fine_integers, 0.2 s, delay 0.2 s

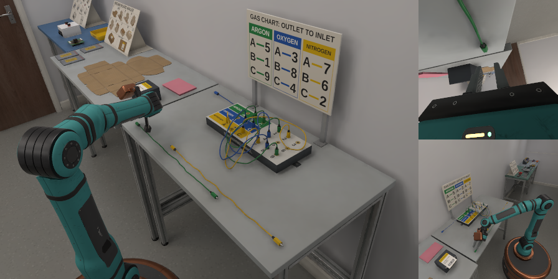R 428 507 940, -2 82 -58, -100 -3 0, 26. Base. Camera 20 -823 1717, 41 71 -57, 83 -55 -8
42785,50655,94012,-16737,16252,8682,2632,0,0,0

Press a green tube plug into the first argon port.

42841,50665,90881,-16786,16121,8725,2632,-2,-2,-2
